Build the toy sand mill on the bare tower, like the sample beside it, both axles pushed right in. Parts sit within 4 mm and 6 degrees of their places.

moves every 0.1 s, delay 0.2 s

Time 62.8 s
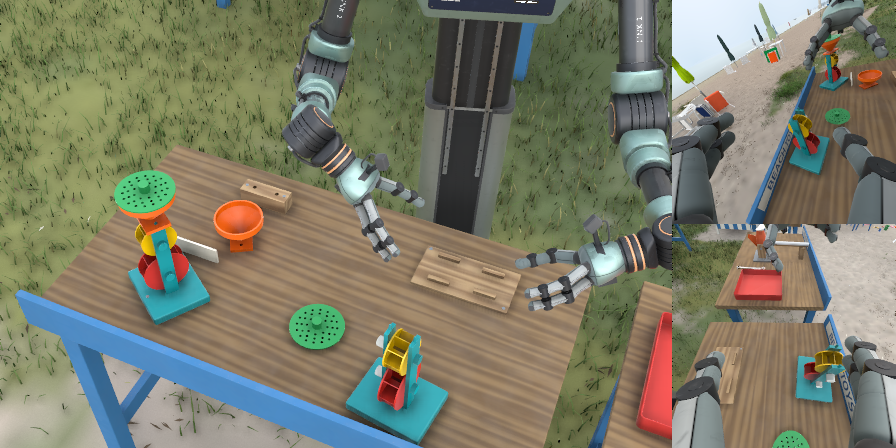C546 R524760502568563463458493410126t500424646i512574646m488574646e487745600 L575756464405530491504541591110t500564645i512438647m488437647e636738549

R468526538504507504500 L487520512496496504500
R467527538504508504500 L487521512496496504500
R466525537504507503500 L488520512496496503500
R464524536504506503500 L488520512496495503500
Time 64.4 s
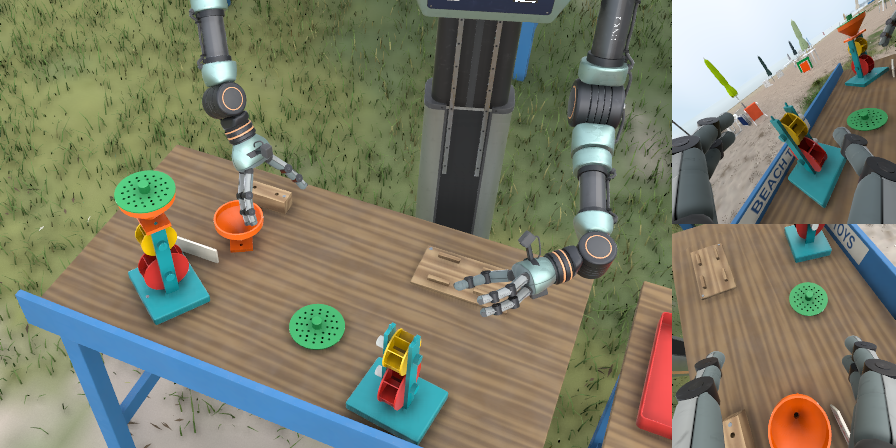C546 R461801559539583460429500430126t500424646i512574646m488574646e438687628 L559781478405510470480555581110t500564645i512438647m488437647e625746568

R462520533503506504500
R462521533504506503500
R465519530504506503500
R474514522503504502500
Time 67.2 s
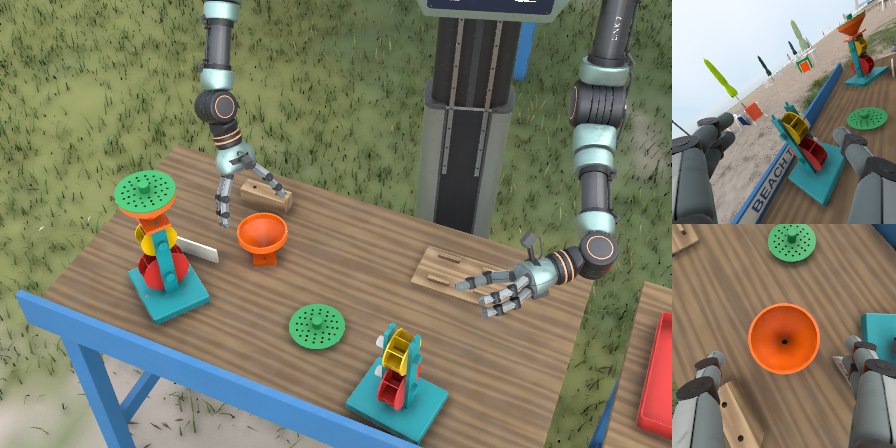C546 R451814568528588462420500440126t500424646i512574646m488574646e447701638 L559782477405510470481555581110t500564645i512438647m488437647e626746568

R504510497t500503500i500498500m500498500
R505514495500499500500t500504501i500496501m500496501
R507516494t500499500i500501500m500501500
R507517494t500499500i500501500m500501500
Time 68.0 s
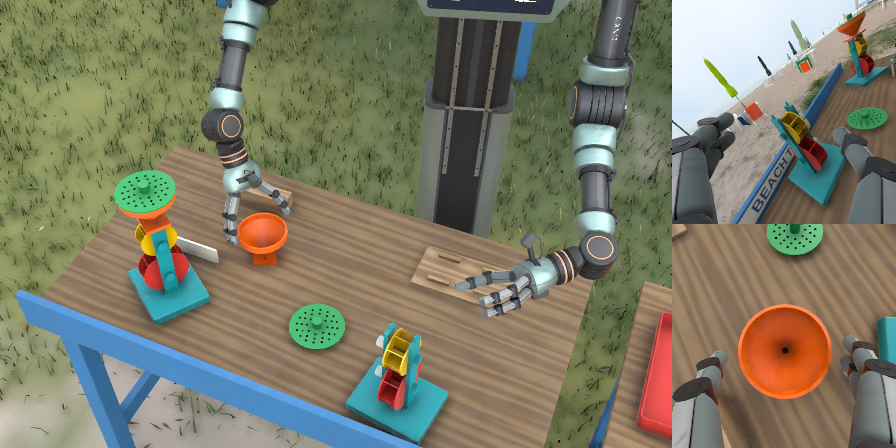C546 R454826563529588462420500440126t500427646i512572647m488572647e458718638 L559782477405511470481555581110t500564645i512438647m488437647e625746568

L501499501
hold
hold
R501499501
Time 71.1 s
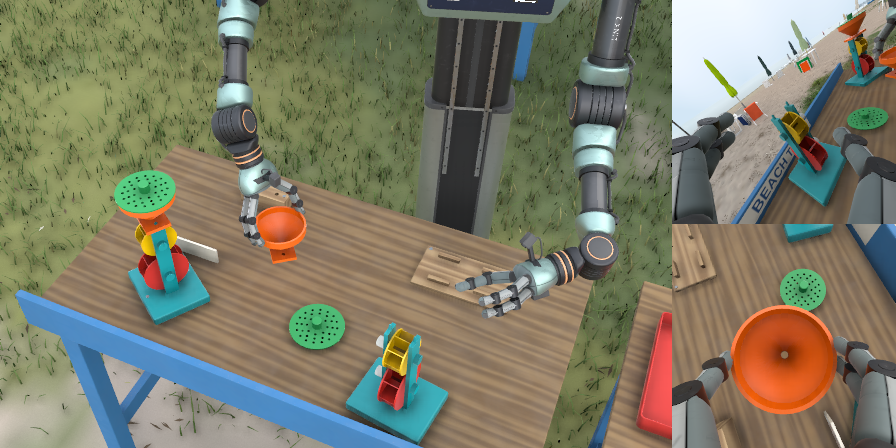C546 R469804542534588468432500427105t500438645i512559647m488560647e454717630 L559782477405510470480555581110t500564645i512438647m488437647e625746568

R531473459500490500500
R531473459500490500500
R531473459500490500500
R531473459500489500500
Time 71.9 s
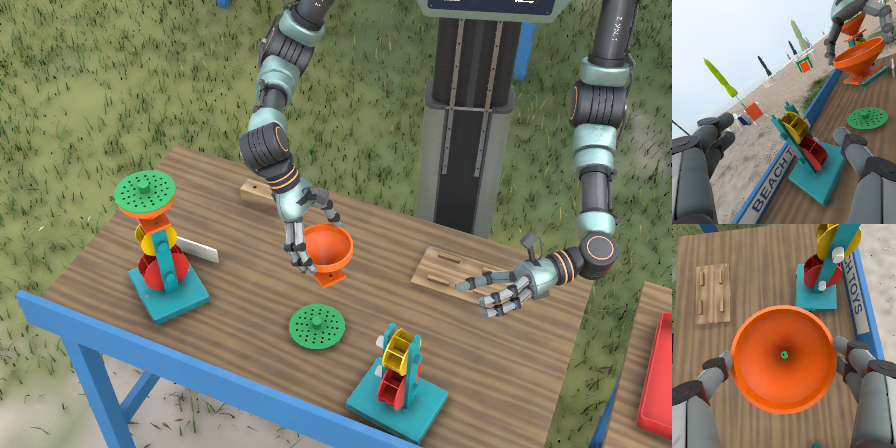C546 R493783508542588480457500410105t500438645i512559647m488560647e478741595 L559782477405510470480555581110t500564645i512438647m488437647e625746568

R530474461500490500500
R530474461499490500500
R530476460499489500500
R530478460500487500500
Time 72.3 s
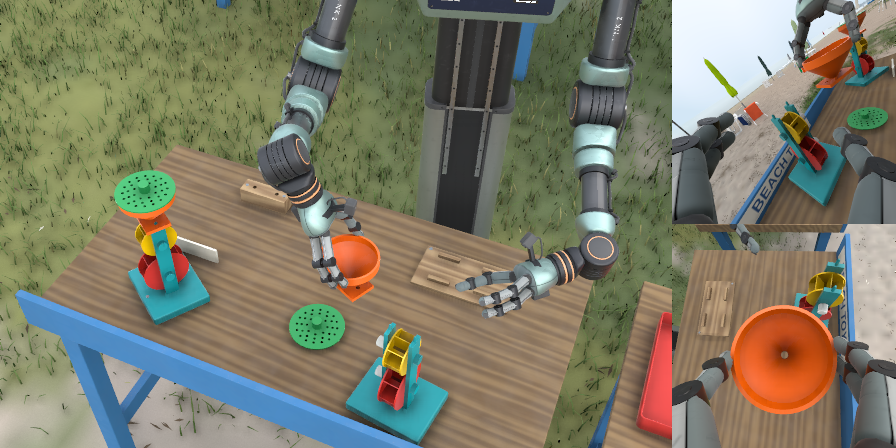C546 R505772491545588487471501404105t500438645i512559647m488560647e492739572 L559782477405510470480555581110t500564645i512438647m488437647e625746568

R530484461500487500500
R529490461499488500500
R525497467499491500500
R520501473499494501500
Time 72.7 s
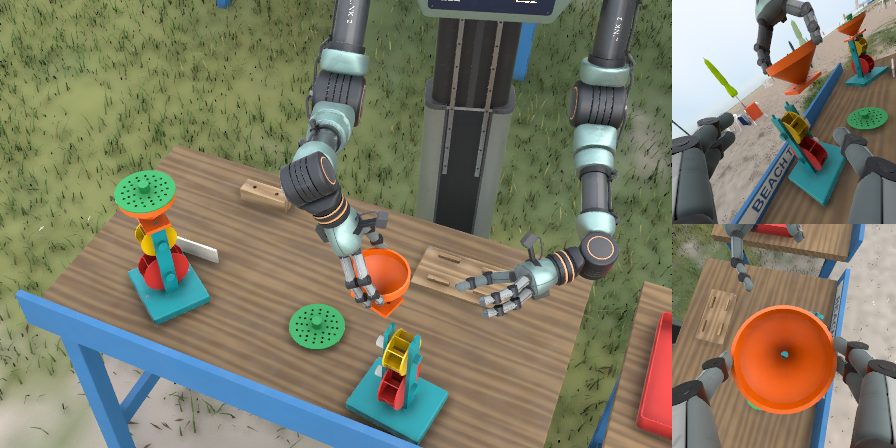C546 R518765474547588495489501401105t500438645i512559647m488560647e503729552 L560782477405510470480555581110t500564645i512438647m488437647e626746568

R514503482500496501500
R509501490
R504500496
R501499500499500500500
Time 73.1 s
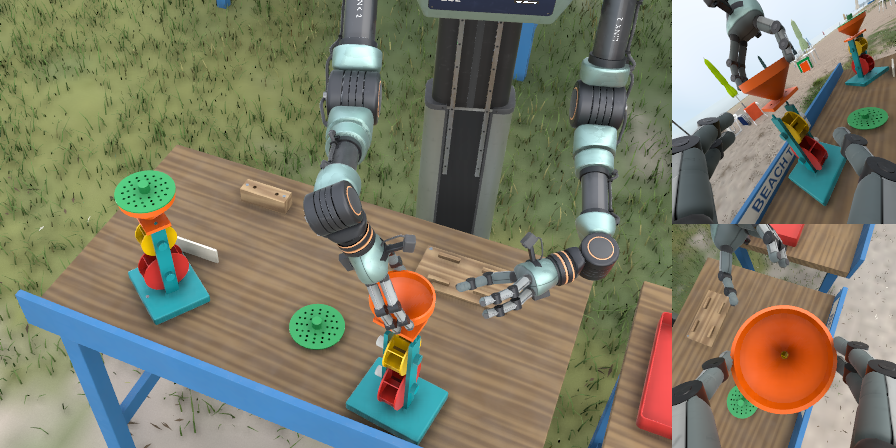C546 R525766463547588500498501400105t500438645i512559647m488560647e507720542 L560782477405510470480555581110t500564645i512438647m488437647e626746568

hold
hold
hold
hold
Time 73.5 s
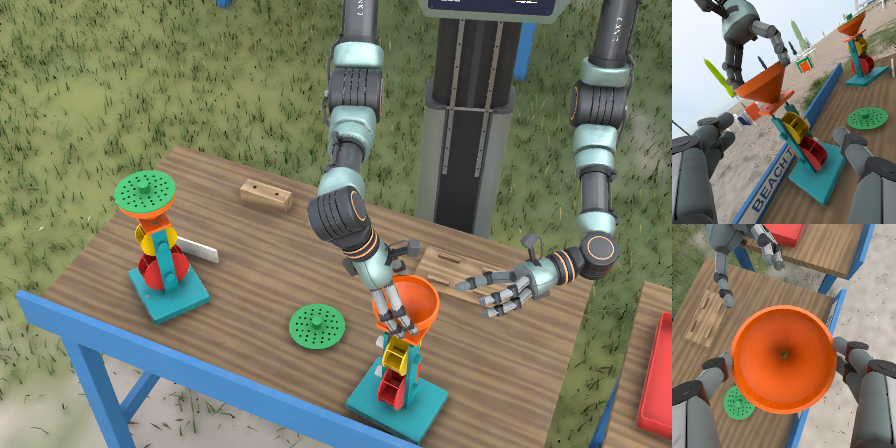C546 R526766462547588499498500400105t500438645i512559647m488560647e507719542 L560782477405510470480555581110t500564645i512438647m488437647e626746568

hold
hold
R500499502
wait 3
R500500501500500499500
hold
R499502500
R499503500501500500500
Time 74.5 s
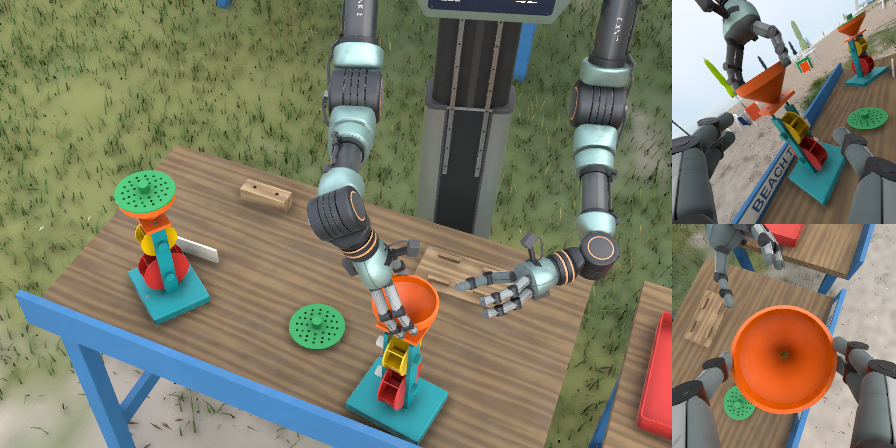C546 R525766462547588499498500400105t500438645i512559647m488560647e507719542 L560782477405510470480555581110t500564645i512438647m488437647e626746568

R499504501
R500503501
R500504501
R500504501
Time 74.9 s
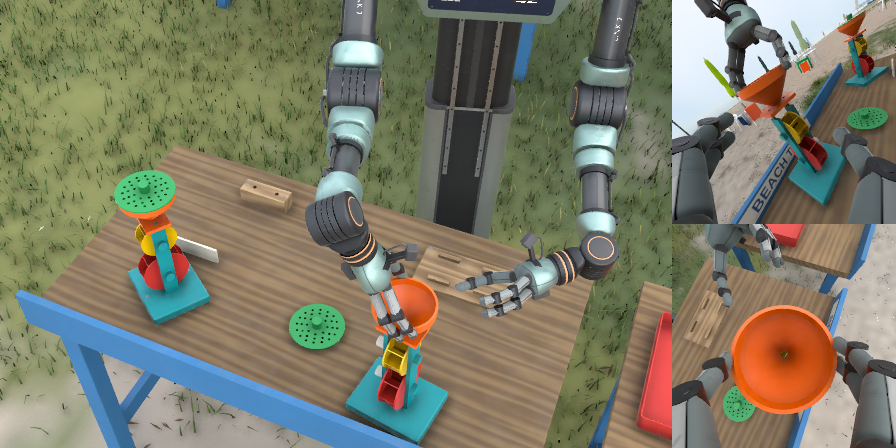C546 R525768462548588500498501400105t500438645i512559647m488560647e506718541 L560782477405510470480555581110t500564645i512438647m488437647e626746568

R500503502
R500503502
R500504502
R500503501
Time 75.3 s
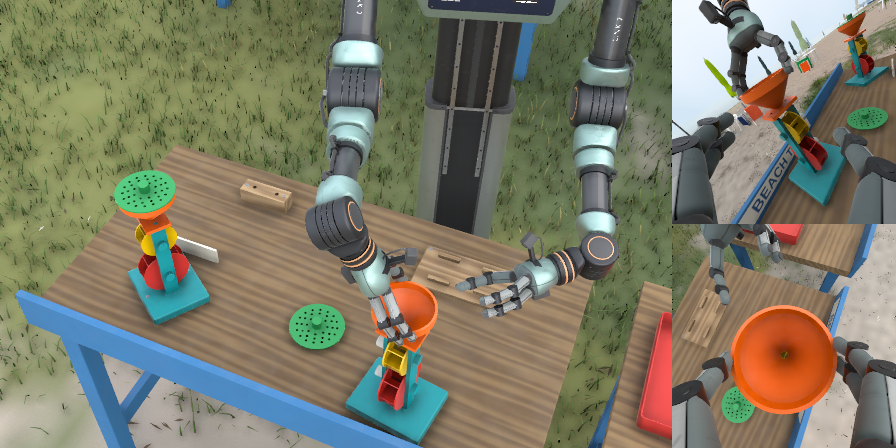C546 R525770462548588500498501400105t500438645i512559647m488560647e506718541 L560782477405510470480555581110t500564645i512438647m488437647e626746568

R500502501
hold
R500500502
hold
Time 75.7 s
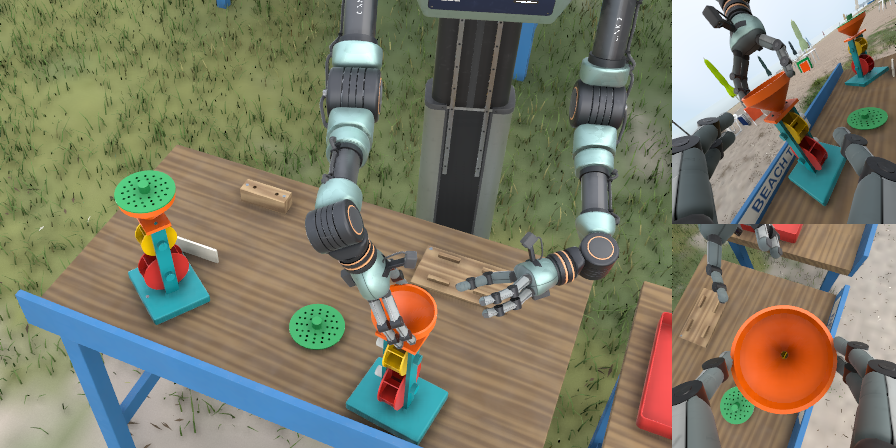C546 R525772461548588500498501400105t500438645i512559647m488560646e506718541 L560782477405510470480555581110t500564645i512438647m488437647e626746568

hold
Rt500506501i500495501m500495501
Rt500499500i500499500m500499500
Rt500498500i500502500m500501500
Rt500498500i500503500m500503500
Rt500497500i500504500m500504500
Rt500493500i500508500m500508500
Rt500493500i500508500m500508500
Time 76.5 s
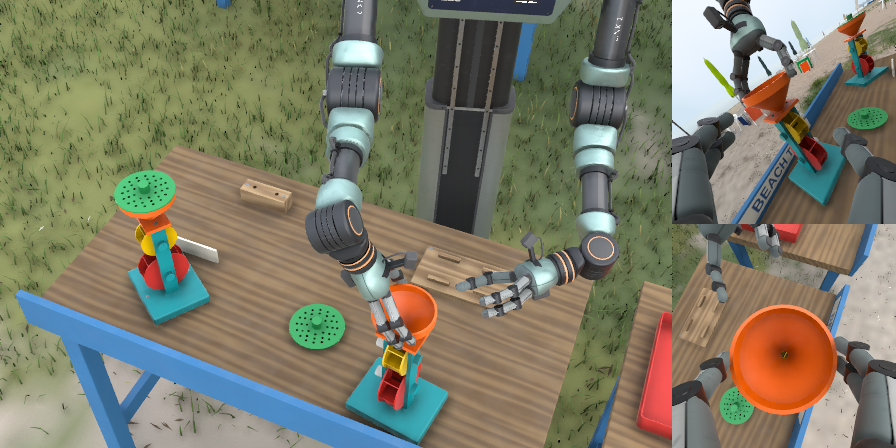C546 R525772462547588500498501400111t500435645i512562647m488562646e506718541 L560782477405510470480555581110t500564645i512438647m488437647e626746568

Ri500506500
hold
Ri500501500
hold
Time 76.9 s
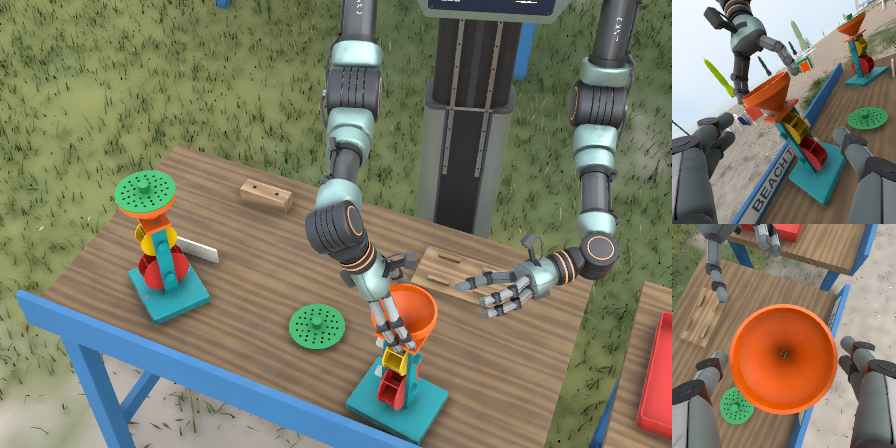C546 R525772462547588500498501400126t500427645i512571647m488571646e506718541 L560782477405510470480555581110t500564645i512438647m488437647e626746568

hold
R500497502
R498493502
R494487502
R489480501
R488478501
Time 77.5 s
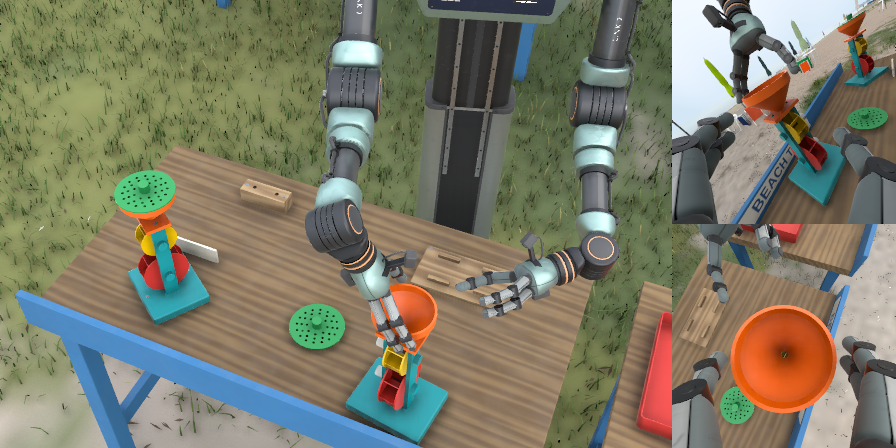C546 R525771462548588500498501400126t500427645i512571646m488571646e506718541 L560782477405510470480555581110t500564645i512438647m488437647e626746568

R491483502
R496489502
hold
hold
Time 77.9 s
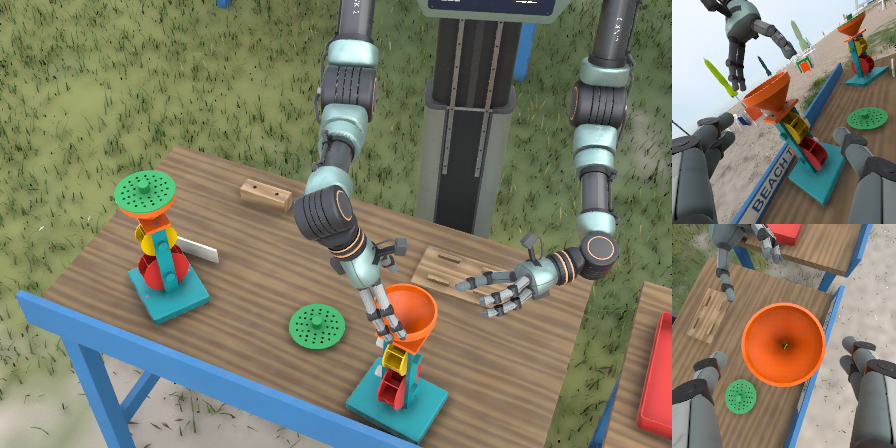C546 R520763462547588500498501400126t500427645i512571646m488571646e503717541 L560782477405510470480555581110t500564645i512438647m488437647e626746568

hold
hold
R495504503500501500500t500510500i500491500m500491500
R488510506500503500500t500513500i500488500m500487500
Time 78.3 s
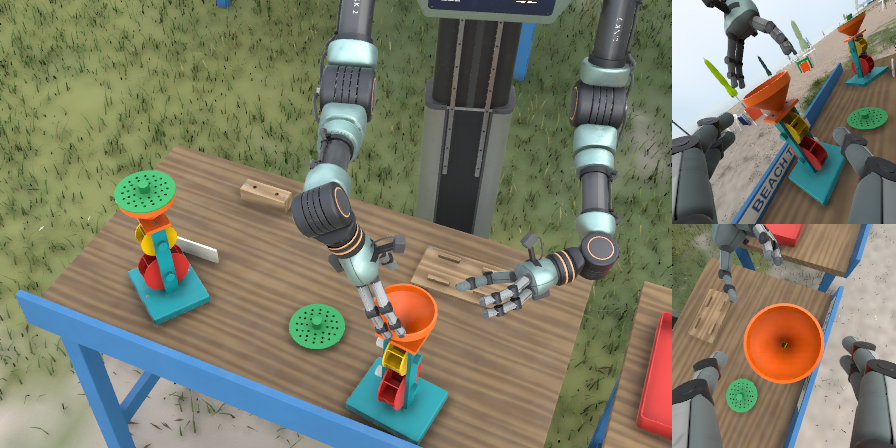C546 R520763462548588500498501400126t500427645i512571646m488571646e503717541 L560782477405510470480555581110t500564645i512438647m488437647e626746568

R477520511500505501500t500512500i500488500m500488500
R468527514500507501500t500508500i500489500m500488500
R462533516500508501500t500506500i500488500m500488500
R461533516500509502500t500505500i500488500m500488500
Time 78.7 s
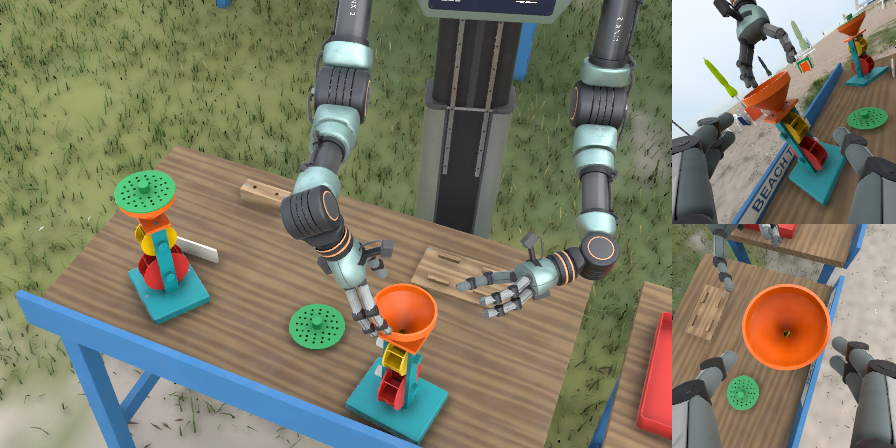C546 R512771465547588497491501400100t500441645i512558647m488557646e499722545 L560782477405510470480555581110t500564645i512438647m488437647e626746568

R461534517500509502500t500506500i500488500m500488500
R461535517500509502500t500507500i500488500m500488500
R463535518501509502500t500508500i500488500m500488500
R468534520501509502500t500509500i500488500m500488500
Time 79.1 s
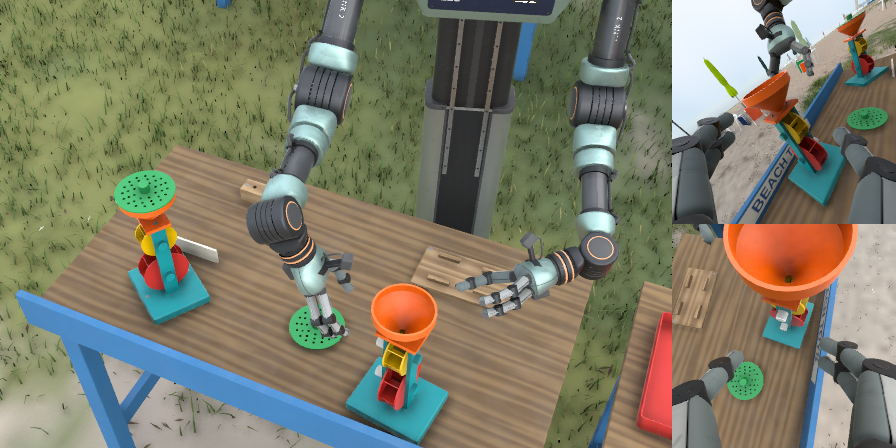C546 R495785471544589492479501402078t500448646i512543647m488542647e490727553 L560782477405510470480555581110t500564645i512438647m488437647e626746568

R476535526500509502500t500509500i500488500m500489500
R484536533500509502500t500509500i500495500m500495500
R492536538500509502500t500511500i500495500m500496500
R496535541500510502500t500512500
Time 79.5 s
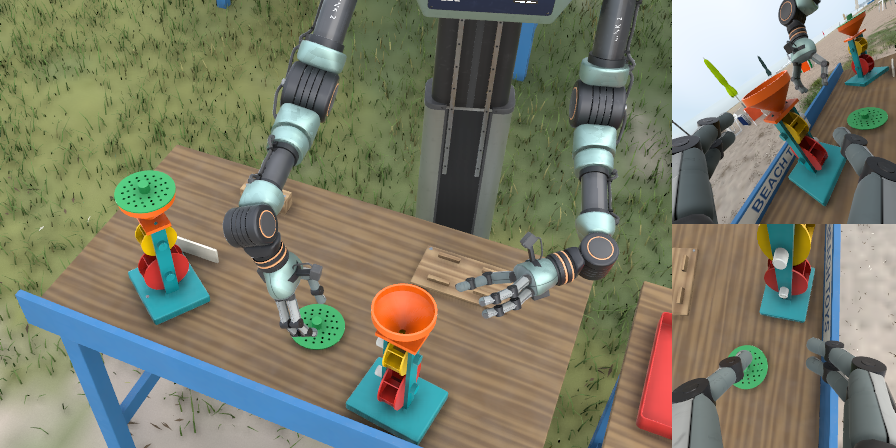C546 R485800481540591487466502406055t500458646i512530647m488530647e485733564 L559782477405510470481555581110t500564645i512438647m488437647e626746568

R498535541500509502500t500501500m500497500
R497537543500509502500t500504499i500494499m500494499
R497535539500509502500t500501500i500499500m500499500
R498532537500509502500t500507499i500497499m500498499
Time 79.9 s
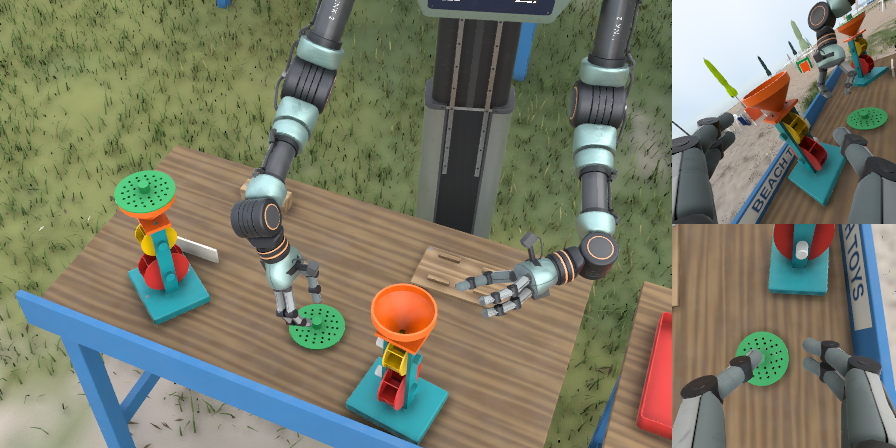C546 R483815498536592482454501411045t500466646i512528647m488527646e484741582 L560782477405510470481555581110t500564645i512438647m488437647e626746568

R499524528500507501500t500503500i500502500m500502500
R499516520500504501500t500502500
R500506509
hold
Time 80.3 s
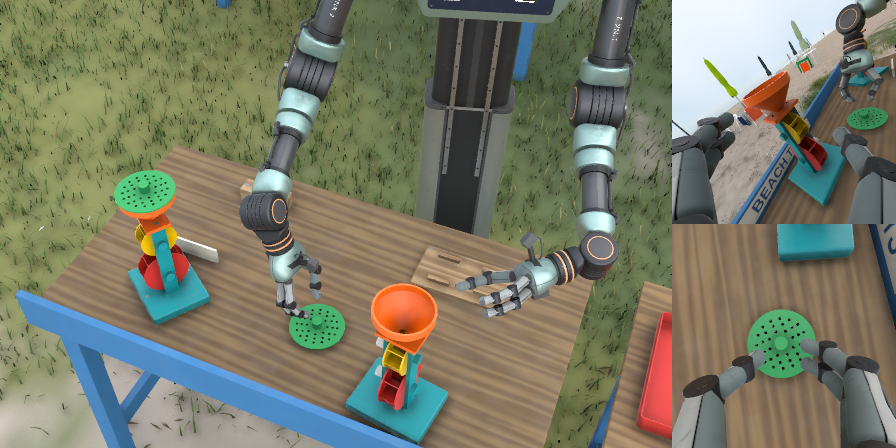C546 R482826510532592479445500416040t500470645i512527646m488527646e485743593 L559782477405510470480555581110t500564645i512438647m488437647e626746568

hold
hold
hold
R501501500
R502504499t500504500i500497500m500498500
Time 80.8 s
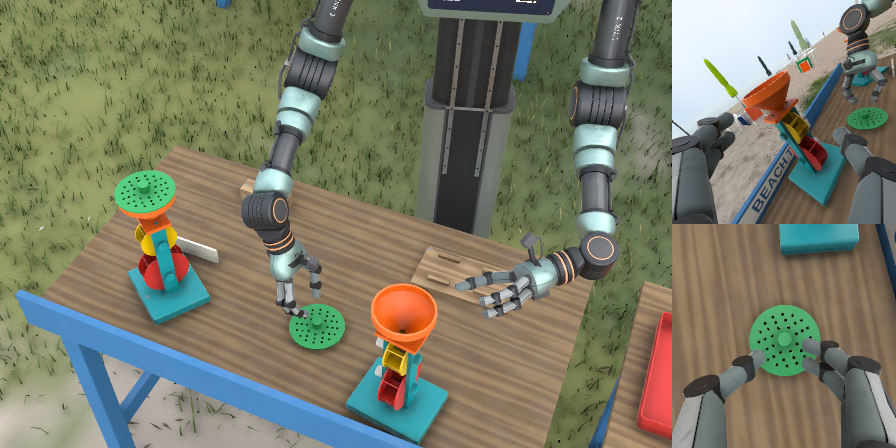C546 R482827510532592479445500416040t500470645i512527646m488527646e485744594 L559782477405510470480555581110t500564645i512438647m488437647e626746568

R504508499t500503500
R505512498i500498500
R506514497t500506498i500495499m500495499
R506514497t500501500i500499500m500500501
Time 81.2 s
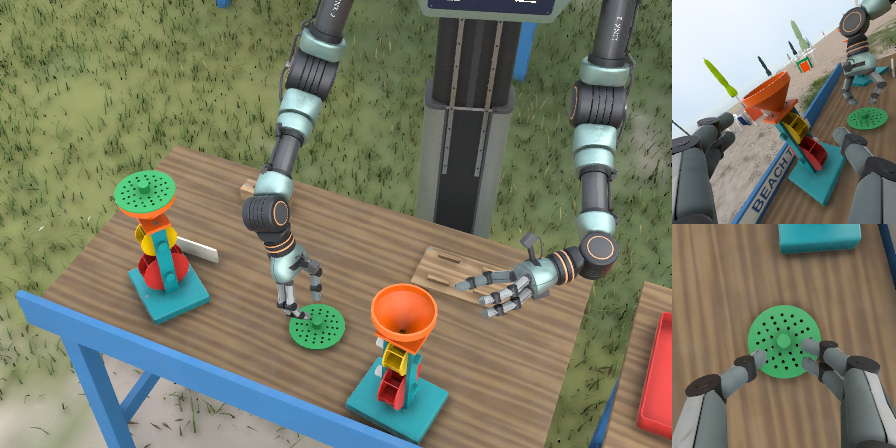C546 R483830510532592479445500416036t500473645i512525646m488526646e486744591 L559782477405510470480555581110t500564645i512438647m488437647e626746568

R506514498t500505499i500496499m500497499
R506513497501500501500t500499501i500500501m500500501
R505510498t500504499i500497499m500496499
R503506499t500498501i500502501m500500501
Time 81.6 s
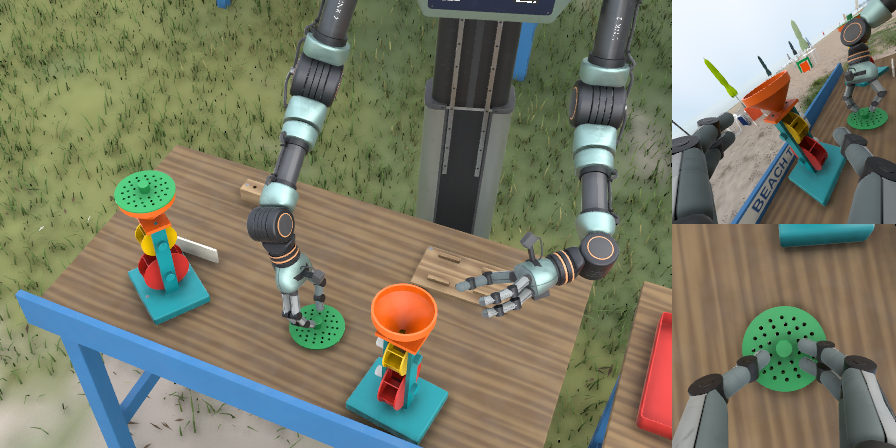C546 R485836508532592479445500416030t500477644i512523646m488524646e489743586 L559782477405510470480555581110t500564645i512438647m488437647e626746568

hold
hold
Rm500502500
Rm500502500
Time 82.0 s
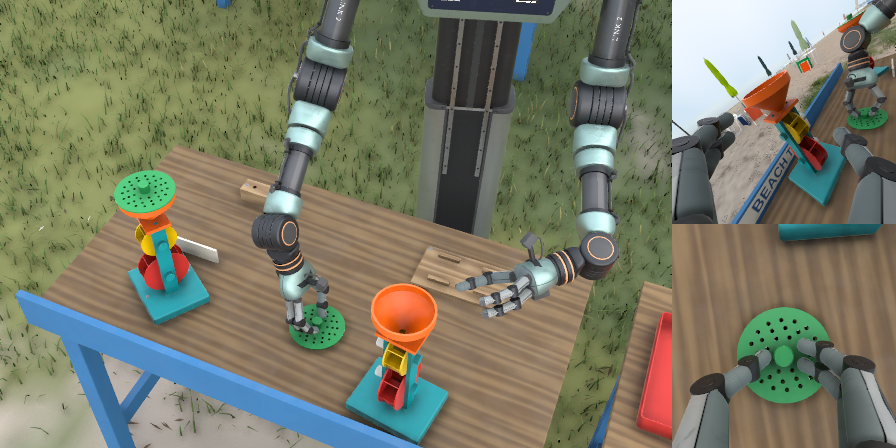C546 R486838507531593480445500416030t500476645i512523647m488522646e490743584 L560782477405510470480555581110t500564645i512438647m488437647e625746568

Rt500504500i500496500m500497500
Rt500505500i500495500
Ri500495500
Rt500505500i500495500m500496500
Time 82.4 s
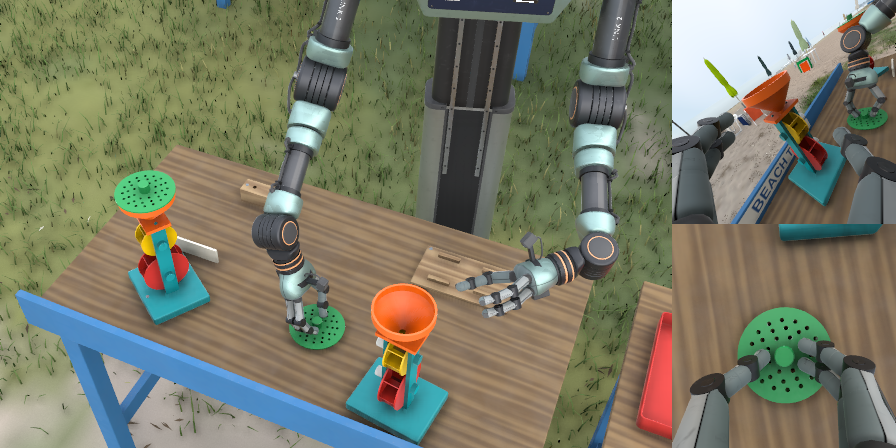C546 R486838507531593480445500416027t500478645i512521647m488521646e490743584 L560782477405510470480555581110t500564645i512438647m488437647e626746568

Rt500505500i500495500m500496500
Rt500505500i500495500m500496500
Rt500499500i500495500m500496501
Ri500494500m500496501
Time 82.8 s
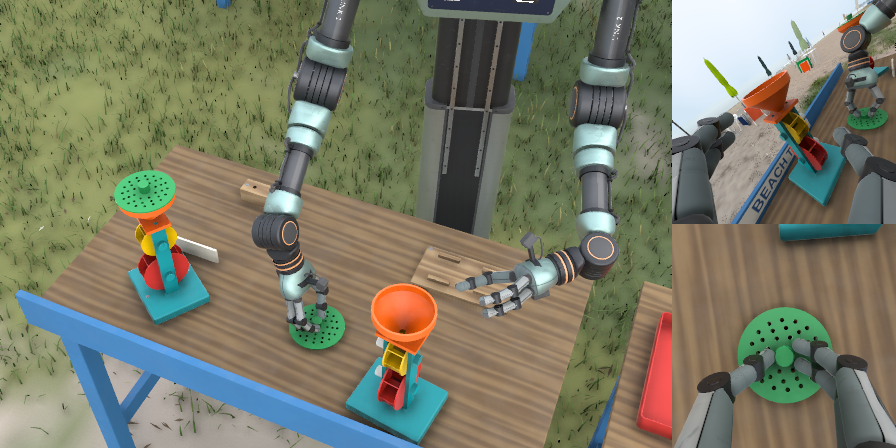C546 R486838508531593480445500416017t500483646i512516647m488518646e490743584 L560782477405510470480555581110t500564645i512438647m488437647e626746568

Ri500500499m500496501
Rm500495500
R501500501m500494500
Rt500502499i500499500m500499499
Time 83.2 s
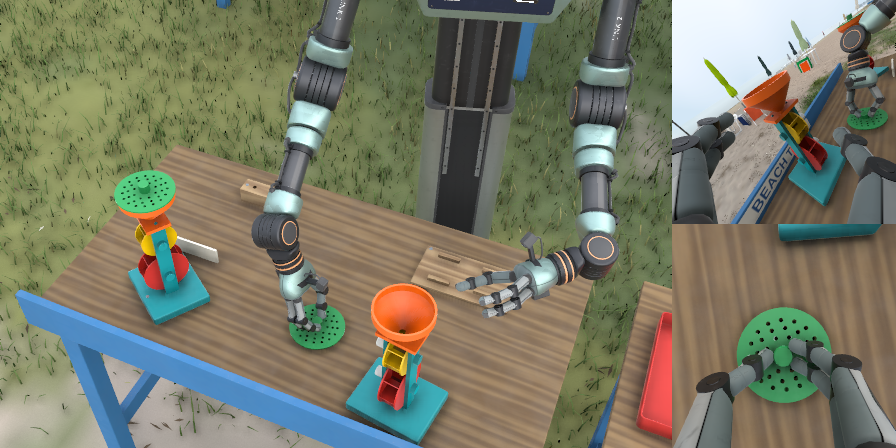C546 R486838507531593480445500416017t500480646i512514646m488514647e490743584 L559782477405510470480555581110t500564645i512438647m488437647e625746568

Rt500507498i500495499m500496498
Rt500512496i500492498m500493497
R501499501t500514495i500490497m500490496
R501494501
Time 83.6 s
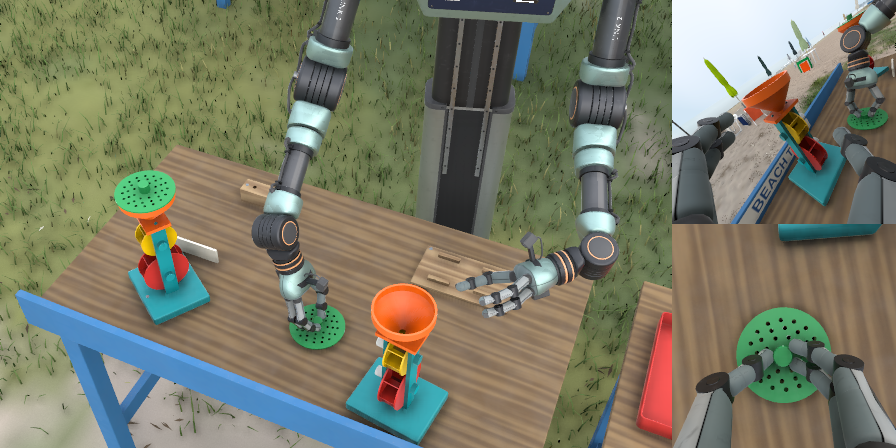C546 R486838507531593480445500416015t500482645i512513646m488513646e490743584 L560782477405510470480555581110t500564645i512438647m488437647e625746568

R501487501t500511496i500493497m500491497
R501474499500501500500t500508497i500494498m500493498
R502463498500502500500
R506454494499504500500t500510496i500493497m500492497
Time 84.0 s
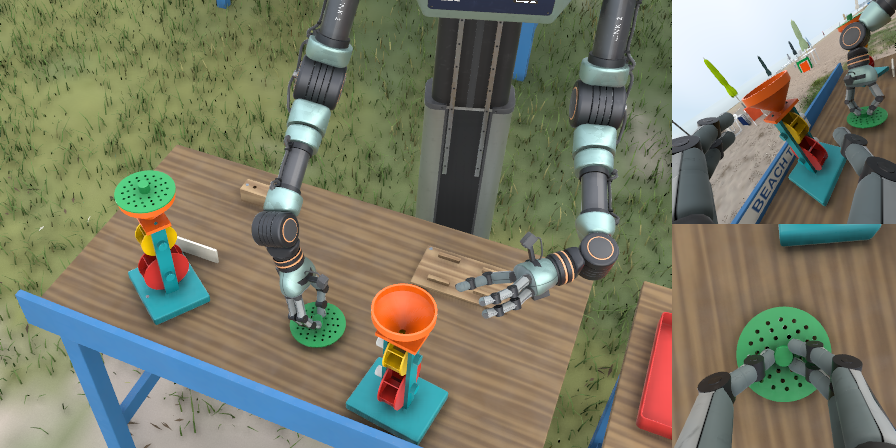C546 R486834507531593480445501417013t500482645i512513646m488512646e489744587 L559782477405510470480555581110t500564645i512438647m488437647e626746568

R510450490500505500500t500511496i500491497m500491497
R514446486500507499500t500512495i500490496m500490496
R515445484500508499500
R516445484500508500500
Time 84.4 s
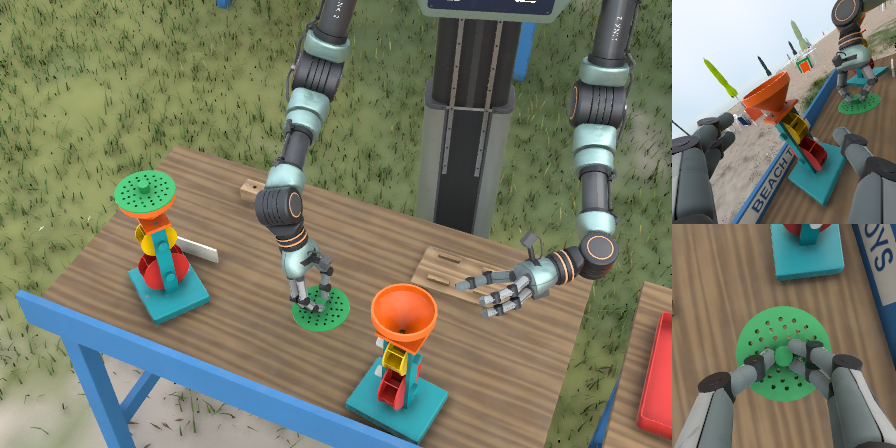C546 R489814503530593478439500421013t500482645i512512646m488512647e488745593 L559782477405510470480555581110t500564645i512438647m488437647e626746568

R516444483500508500500
R516444484500508500500
R516444484500508500500
R516446484500508500500
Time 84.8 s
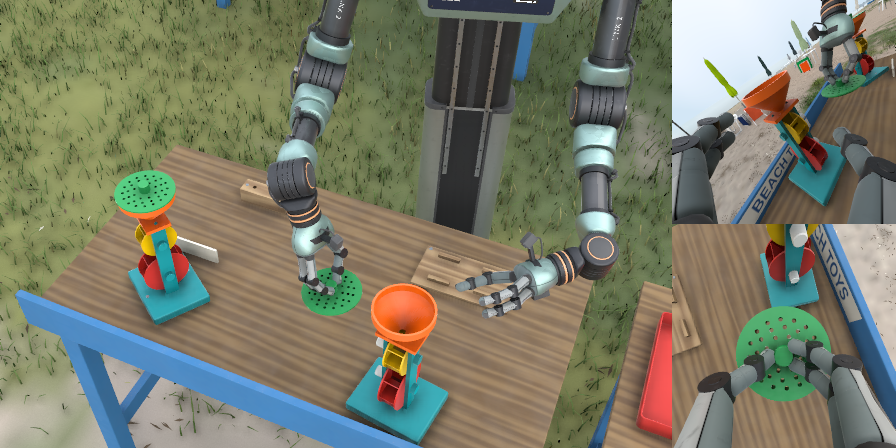C546 R496791496527593474430500428013t500483645i512512646m488512646e491745590 L559782477405510470480555581110t500564645i512438647m488437647e626746568

R516446484500508500500
R518448482500506499500
R521454479
R526466472500496500500
